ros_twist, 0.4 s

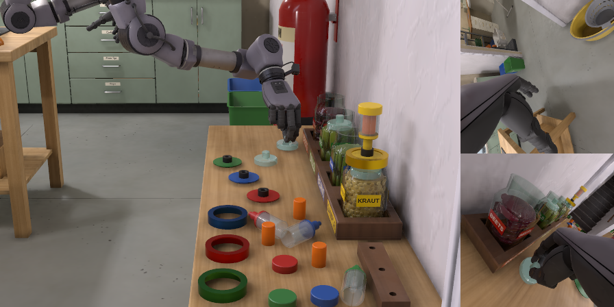R 456 -441 32, -1 -7 -100, -14 -99 7, 9, tips 15 35 123, 21 58 125, 5 60 125, -11 40 61, -27 37 56. L 274 436 180, -48 48 -73, -87 -29 39, 96, tips 15 12 123, 26 -105 124, 5 -106 125, -16 -106 122, -40 -102 103. Base. Camera -376 -1706 507, 44 84 -33, 88 -47 0

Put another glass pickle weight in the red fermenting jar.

right_twist: {linear: {x: 0.012, y: -0.002, z: 0.193}, angular: {x: 0.01, y: 0.01, z: -0.04}}
right_gripper: {position: 0.000}
right_thumb: {thumb_x: -0.002, thumb_y: -0.014, thumb_z: 0.008}
right_index: {index_x: 0.000, index_y: 0.005, index_z: 0.002}
right_middle: {middle_x: 0.000, middle_y: 0.007, middle_z: 0.004}
right_ring: {ring_x: 0.000, ring_y: 0.001, ring_z: -0.007}
right_little: {little_x: 0.000, little_y: 0.003, little_z: -0.006}
left_twist: {linear: {x: 0.000, y: 0.000, z: 0.000}, angular: {x: 0.00, y: 0.00, z: 0.00}}
left_gripper: {position: 0.096}
left_thumb: {thumb_x: 0.000, thumb_y: 0.000, thumb_z: 0.000}
left_index: {index_x: 0.000, index_y: 0.000, index_z: 0.000}
left_middle: {middle_x: 0.000, middle_y: 0.000, middle_z: 0.000}
left_ring: {ring_x: 0.000, ring_y: 0.000, ring_z: 0.000}
left_little: {little_x: 0.000, little_y: 0.000, little_z: 0.000}
cmd_vel: {linear: {x: 0.000, y: 0.000}, angular: {z: 0.000}}
